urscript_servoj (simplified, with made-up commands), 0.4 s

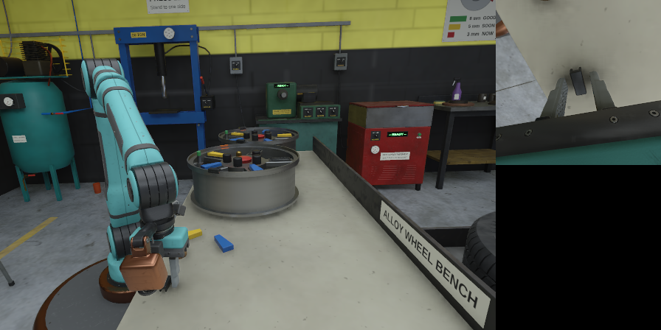R joints 118 -1 118 0 62 36, -194 -485 15, -1 0 -100, 45 -89 0, 35. Base. Camera -564 -931 435, 82 50 -28, 51 -86 -3
servoj([2.0528, -0.0109, 2.0664, -0.0053, 1.0830, 0.6271])
rq_move(175)
set_base([0.000, 0.000, 0.0000])

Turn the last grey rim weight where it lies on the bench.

servoj([2.0536, -0.0133, 2.0620, -0.0058, 1.0910, 0.6264])
rq_move(255)
